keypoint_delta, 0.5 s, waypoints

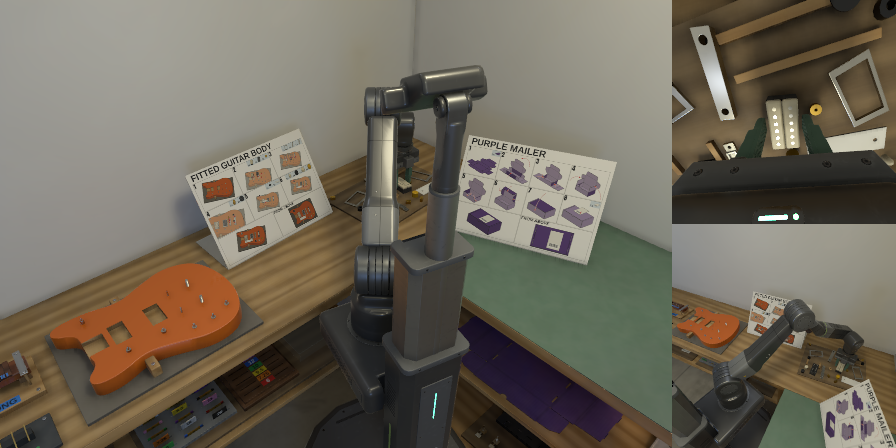R 195 973 1585, 0 100 0, 86 0 52, 46. Base. Camera 1869, -2 59 81, 100 4 0

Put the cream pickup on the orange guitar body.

R500497500539500522461500475 B500500500
